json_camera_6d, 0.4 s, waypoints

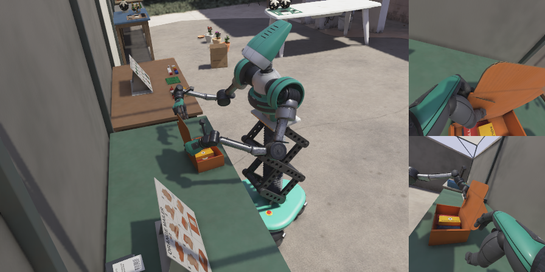R -123 -118 2026, 34 94 3, -25 12 -96, 60, tips 15 10 124, 23 84 126, 6 84 125, -10 40 66, -21 39 60. L -83 54 1744, -16 8 98, 90 -39 18, 4, tips 17 -25 124, 20 -43 123, 3 -44 123, -12 -45 120, -28 -49 109. Base. Camera 1122, -8 -85 -53
{"right": {"position": [-0.123, -0.118, 2.026], "rotation": [0.906, -0.319, -0.277, -0.250, 0.123, -0.960], "gripper": 0.060, "thumb": [0.015, 0.010, 0.124], "index": [0.023, 0.084, 0.126], "middle": [0.006, 0.084, 0.125], "ring": [-0.010, 0.040, 0.066], "little": [-0.021, 0.039, 0.060]}, "left": {"position": [-0.083, 0.054, 1.744], "rotation": [-0.395, -0.918, 0.013, 0.905, -0.387, 0.178], "gripper": 0.004, "thumb": [0.017, -0.025, 0.124], "index": [0.020, -0.043, 0.123], "middle": [0.003, -0.044, 0.123], "ring": [-0.012, -0.045, 0.120], "little": [-0.028, -0.049, 0.109]}, "base": [0.000, 0.000, 0.000]}

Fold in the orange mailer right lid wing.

{"right": {"position": [-0.163, -0.110, 2.020], "rotation": [0.668, -0.380, -0.640, -0.619, 0.195, -0.761], "gripper": 0.060, "thumb": [0.015, 0.009, 0.124], "index": [0.023, 0.084, 0.126], "middle": [0.006, 0.085, 0.125], "ring": [-0.010, 0.040, 0.066], "little": [-0.021, 0.039, 0.060]}, "left": {"position": [-0.083, 0.064, 1.750], "rotation": [-0.403, -0.915, 0.027, 0.902, -0.392, 0.182], "gripper": 0.000, "thumb": [0.019, -0.061, 0.110], "index": [0.018, -0.027, 0.114], "middle": [0.006, -0.036, 0.119], "ring": [-0.012, -0.043, 0.120], "little": [-0.028, -0.050, 0.109]}, "base": [0.000, 0.000, 0.000]}
